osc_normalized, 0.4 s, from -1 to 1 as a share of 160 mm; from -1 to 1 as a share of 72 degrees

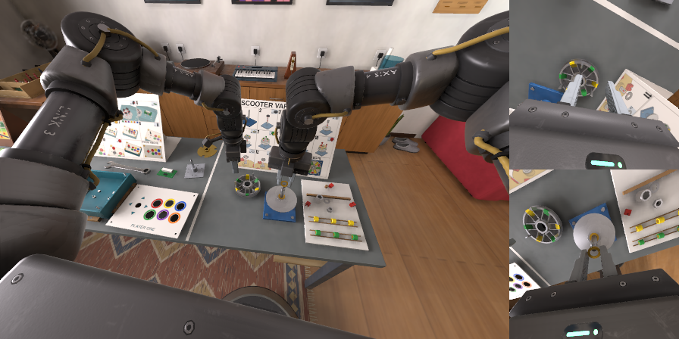R 473 -15 161, 0 0 -100, -10 -100 0, 23. L 559 176 107, -1 0 -100, 97 25 -1, 44. Base. Camera 127 15 592, 65 13 -75, 19 -98 0

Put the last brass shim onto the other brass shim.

[0.000, 0.006, -0.136, 0.000, 0.000, 0.000, 1.00, 0.000, 0.000, 0.000, 0.000, 0.000, 0.000, 0.20, 0.000, 0.000, 0.000]
